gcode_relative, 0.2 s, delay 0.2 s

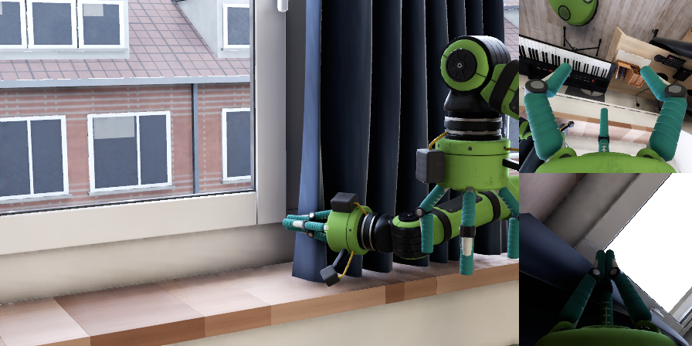R 725 -200 1391, 96 -29 -2, 29 94 17, 2. L 403 215 1447, 0 0 -100, 0 100 0, 102. Camera 371 1170 1689, 29 -95 -15, -96 -29 -1

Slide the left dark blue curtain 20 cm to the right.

T1 G91 G1 X-17.1 Y-17.1 Z0.2 A0.0 B0.0 C0.0 S0.2
